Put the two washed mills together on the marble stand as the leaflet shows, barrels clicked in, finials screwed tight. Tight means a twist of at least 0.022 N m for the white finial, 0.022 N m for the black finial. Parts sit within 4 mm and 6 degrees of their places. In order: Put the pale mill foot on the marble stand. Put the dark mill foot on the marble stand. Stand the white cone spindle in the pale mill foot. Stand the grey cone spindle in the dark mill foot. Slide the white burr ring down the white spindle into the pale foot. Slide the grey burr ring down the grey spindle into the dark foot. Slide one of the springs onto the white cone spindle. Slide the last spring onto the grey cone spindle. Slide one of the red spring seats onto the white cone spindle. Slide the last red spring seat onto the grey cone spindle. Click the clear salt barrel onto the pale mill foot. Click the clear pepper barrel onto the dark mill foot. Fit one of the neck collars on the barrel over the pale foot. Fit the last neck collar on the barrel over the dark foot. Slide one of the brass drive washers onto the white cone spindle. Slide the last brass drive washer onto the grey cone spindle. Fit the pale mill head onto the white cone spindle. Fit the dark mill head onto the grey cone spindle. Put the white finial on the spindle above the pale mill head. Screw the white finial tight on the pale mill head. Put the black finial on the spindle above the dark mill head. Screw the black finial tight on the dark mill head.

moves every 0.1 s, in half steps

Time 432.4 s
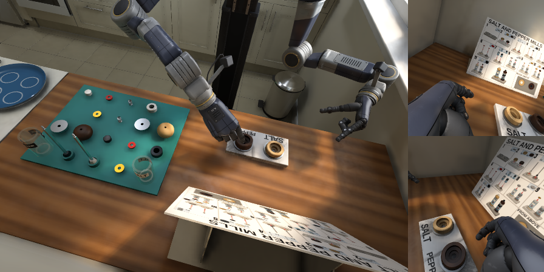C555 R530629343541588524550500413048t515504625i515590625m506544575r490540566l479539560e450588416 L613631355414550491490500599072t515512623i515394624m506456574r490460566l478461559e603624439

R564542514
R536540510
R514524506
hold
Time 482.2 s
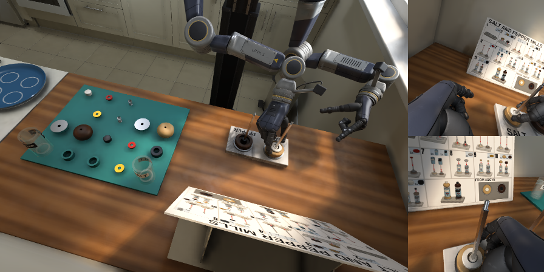C555 R568643340531588464424500435034t515514624i515582626m506543571r490541562l478540556e503595411 L613631355414550491490500599072t515512623i515394624m506456574r490460566l478461559e603624439

Ri500498500r500501503l500500502
Rm500500502r500500502l500500502
Rr500500502
Rm500500501
Rr500499501l501500501
hold
Rr500499501
R496498502l500499501
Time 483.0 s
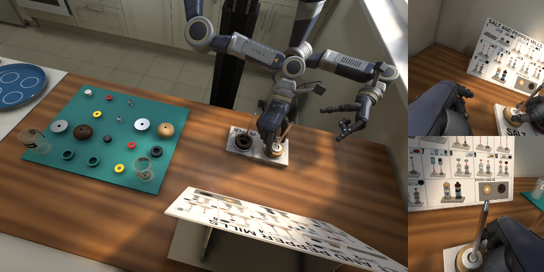C555 R568642340531588464424500435033t515513624i515580626m506544574r490540566l479540559e502595411 L613631355414550491490500599072t515512623i515394624m506456574r490460566l478461559e603624439

hold
hold
hold
R498478504
R498454504
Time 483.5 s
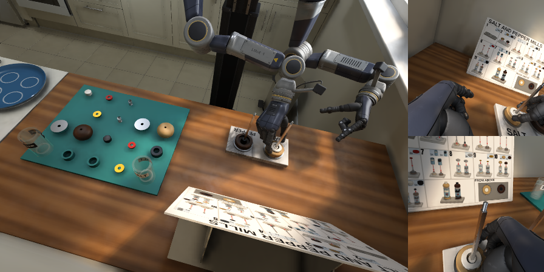C555 R567641340531588464424500435033t515513624i515580626m506544574r490540566l478539560e502595411 L613631355414550491490500599072t515512623i515394624m506456574r490460566l478461559e603624439

R498430502e496476482
R498414502
R498402502
R496398502
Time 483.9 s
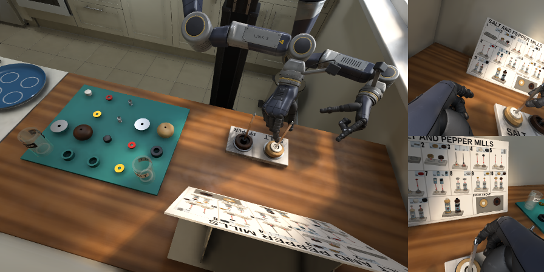C555 R567626340531588464424500435033t515513624i515580626m506544574r490540566l478539560e501589407 L613631355414550491490500599072t515512623i515394624m506456574r490460566l478461559e603624439

R482400502500502500500e494464478
R462410502500504502500e478466478
R434436502500506500500
R410464499500506500500
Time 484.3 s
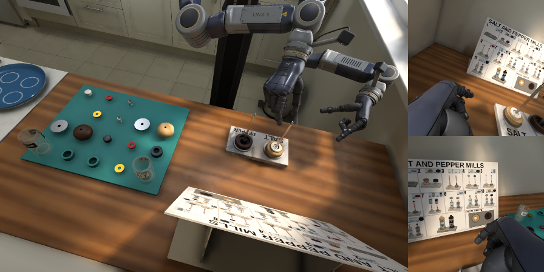C555 R559605340529588463422500437033t515513624i515580626m506544574r490540566l478539560e496584403 L613631355414550491490500599072t515512623i515394624m506456574r490460566l478461559e603624439

R398488497500506500500
R396504499500506500500e424522511
R398510499500508500500
R398510499500508500500
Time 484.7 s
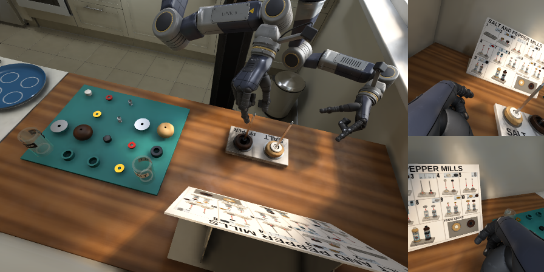C555 R537604339528588462419500441033t515513624i515580626m506544574r490540566l478539560e479589405 L613631355414550491490500599072t515512623i515394624m506456574r490460566l478461559e603624439

R398510499500506500500
R396510497500506502500e432520531
R396510497500508500500e434516534
R396510499500508500500e440516538
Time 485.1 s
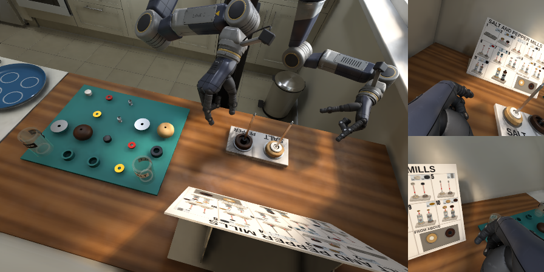C555 R514607338526588461416500445033t515513624i515580626m506544574r490540566l478539560e464594412 L613631355414550491490500599072t515512623i515394624m506456574r490460566l478461559e603624439

R398510499500506500500e444516540
R398510499500506500500e448516542
R398510499500508500500e454514544
R398512499500508500500e460514544
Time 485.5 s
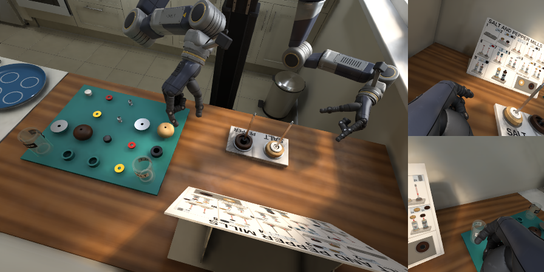C555 R492609337524588460414500450033t515513624i515580626m506544574r490540566l478539560e453597422 L613631355414550491490500599072t515512623i515394624m506456574r490460566l478461559e603624439

R402524499500506502500e464516548
R410542499500506502500e472522550
R430564499500506500500e486528550
R454584500e500532546
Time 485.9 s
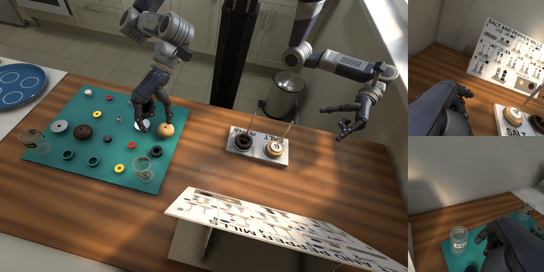C555 R474616336522588459412500453033t515513624i515580626m506544574r490540566l478539560e447602432 L613631355414550491490500599072t515512623i515394624m506456574r490460566l478461559e603624439

R476592500e510532540
R492590502e514530532
R498576504e514522522
R500556502e512514514
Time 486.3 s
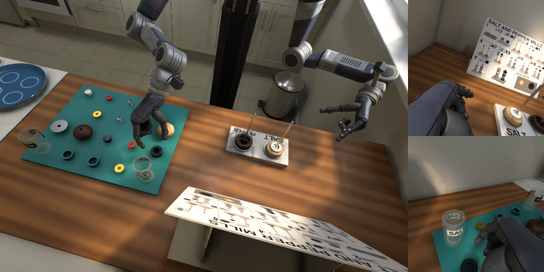C555 R470637336522588459411500454033t515513624i515580626m506544574r490540566l478539560e449608440 L613631355414550491490500599072t515512623i515394624m506456574r490460566l478461559e603624439

R500530502e508508506
Re502502502
hold
hold
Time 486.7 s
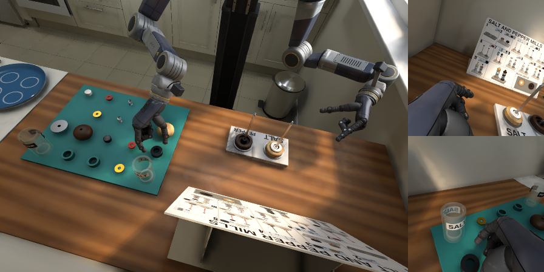C555 R470641336522588459411500454033t515513624i515580626m506544574r490540566l478539560e450609441 L613631355414550491490500599072t515512623i515394624m506456574r490460566l478461559e603624439

R502514502
R502530502
R502534502
R502528502
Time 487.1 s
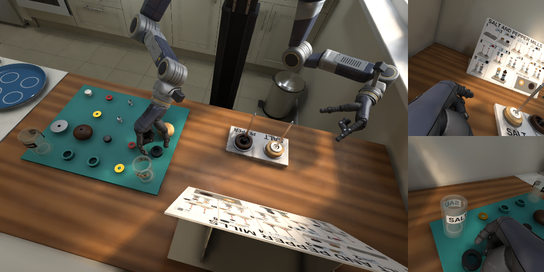C555 R470647336522588459411500454033t515513624i515580626m506544574r490540566l478539560e451611442 L613631355414550491490500599072t515512623i515394624m506456574r490460566l478461559e603624439

R500516502
hold
hold
Rt500504500i500496500
Rt500512500i500488500
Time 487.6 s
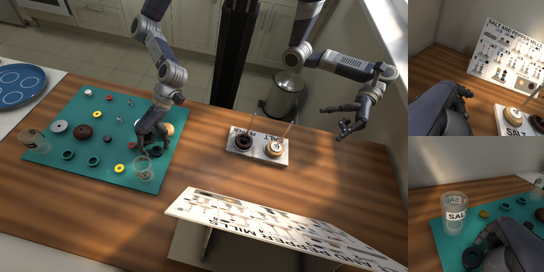C555 R470649336522588459411500454030t515516624i515578626m506544574r490540566l478539560e452611442 L613631355414550491490500599072t515512623i515394624m506456574r490460566l478461559e603624439

R500500502i500488500
Rt500510500i500494500
Rt500499500i500497500
Rt500503499i501493498m500500499r500500499l501501499
Rt501507498i502488497m500500497r500500497l501500497
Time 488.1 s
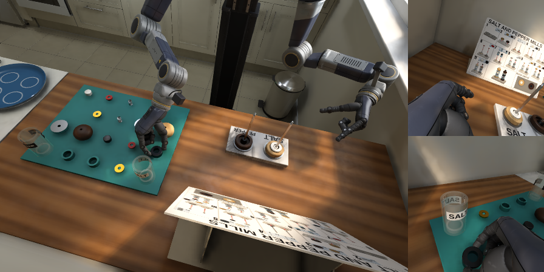C555 R470649336522588459411500454020t515522625i515570626m507543574r490540566l479539560e452611442 L613631355414550491490500599072t515512623i515394624m506456574r490460566l478461559e603624439

Rt501511498i502488497l501500497
Ri501490498m500500497r500500497l501500497
Rt501512498i501489498m500500497r500500497l501501497
Rm500500497
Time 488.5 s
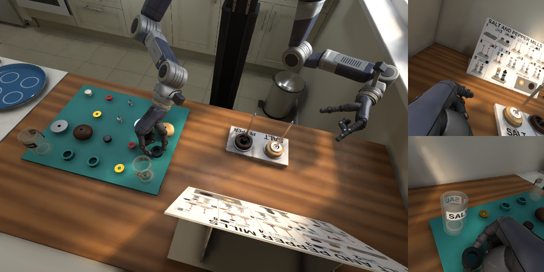C555 R470649336522588459411500454019t515522624i515569625m507544570r490540562l479539556e452611442 L613631355414550491490500599072t515512623i515394624m506456574r490460566l478461559e603624439

Rm500500497r500500497l500500498
Rm500500497l500500498
R500496504m500500497r500501497l500500498
R502480504
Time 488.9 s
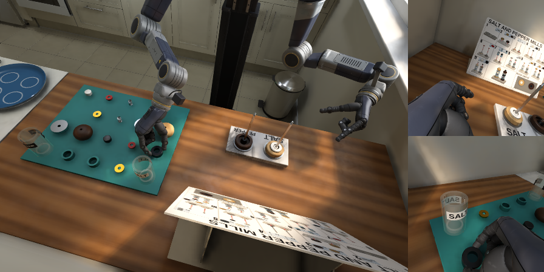C555 R470649336522588459411500454019t515522624i515569626m507544566r490540559l479540553e452611442 L613631355414550491490500599072t515512623i515394624m506456574r490460566l478461559e603624439

R506460504m500500497r500501498l500501499e490490490
R518440508e490486484
R534430514e496488480
R550426520500496500500m500501499r500501499l500501499e500488476
